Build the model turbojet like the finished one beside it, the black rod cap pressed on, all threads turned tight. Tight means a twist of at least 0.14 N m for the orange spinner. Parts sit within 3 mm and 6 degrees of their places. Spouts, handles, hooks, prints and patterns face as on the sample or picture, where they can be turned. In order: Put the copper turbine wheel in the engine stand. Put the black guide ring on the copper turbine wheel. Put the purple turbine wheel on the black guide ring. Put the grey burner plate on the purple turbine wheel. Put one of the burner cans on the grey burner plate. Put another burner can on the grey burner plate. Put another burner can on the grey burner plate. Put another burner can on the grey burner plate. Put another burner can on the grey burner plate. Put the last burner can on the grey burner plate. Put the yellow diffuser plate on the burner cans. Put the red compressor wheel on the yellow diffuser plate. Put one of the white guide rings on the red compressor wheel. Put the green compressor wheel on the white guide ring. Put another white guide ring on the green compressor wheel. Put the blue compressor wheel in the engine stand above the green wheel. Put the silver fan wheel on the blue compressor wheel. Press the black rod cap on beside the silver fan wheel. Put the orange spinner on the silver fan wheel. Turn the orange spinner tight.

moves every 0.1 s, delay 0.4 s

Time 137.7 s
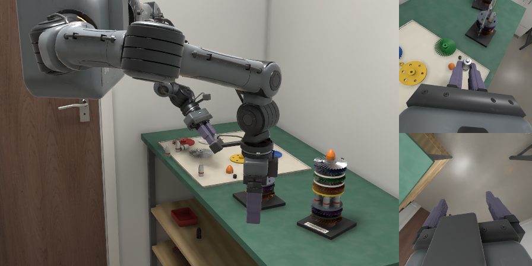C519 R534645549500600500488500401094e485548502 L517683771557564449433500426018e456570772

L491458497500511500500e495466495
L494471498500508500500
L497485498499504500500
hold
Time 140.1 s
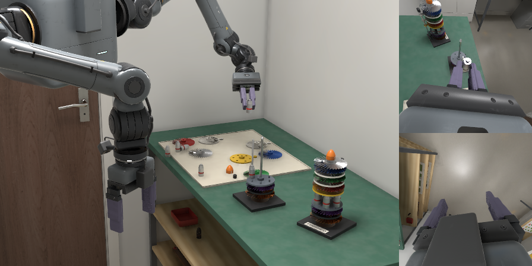C519 R465645537500600500442500418094e400548520 L547645742504564423400500494018e499537770

B487511465
B491507476
B495503487
hold
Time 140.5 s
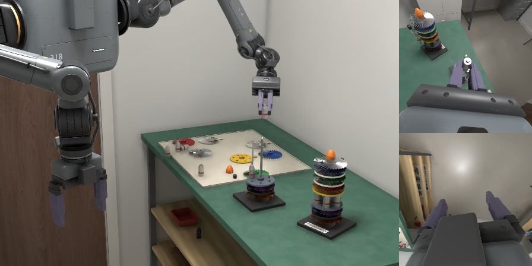C519 R438645542500600500428500431094e370548538 L558645728489564424401500514018e516537765

hold
hold
hold
hold
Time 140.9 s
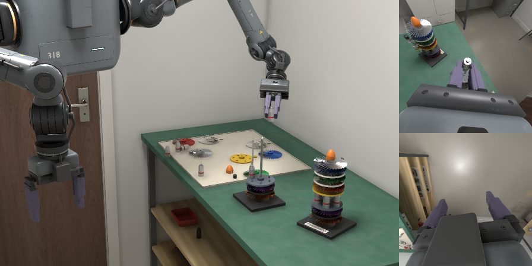C519 R427645546500600500422500437094e359548547 L561645721483564425402500521018e523537761

L499506500500502500500
L497514500500505500500
L495526500500509500500
L494537501500512500500
